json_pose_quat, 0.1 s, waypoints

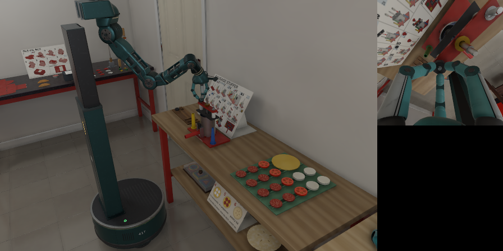R 476 -286 231, -1 0 -100, -98 -19 0, 22, tips 0 -19 152, 17 10 152, -16 9 152. Base. Camera -345 -1714 906, 40 79 -46, 88 -48 -5
{"arm": {"position": [0.476, -0.286, 0.231], "rotation": [0.001, 0.771, -0.636, -0.003], "gripper": 0.022, "thumb": [0.000, -0.019, 0.152], "index": [0.017, 0.010, 0.152], "middle": [-0.016, 0.009, 0.152]}, "base": [0.000, 0.000, 0.000]}

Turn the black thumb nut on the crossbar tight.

{"arm": {"position": [0.476, -0.286, 0.229], "rotation": [0.001, 0.560, -0.829, -0.001], "gripper": 0.023, "thumb": [0.000, -0.020, 0.153], "index": [0.017, 0.010, 0.153], "middle": [-0.017, 0.010, 0.153]}}
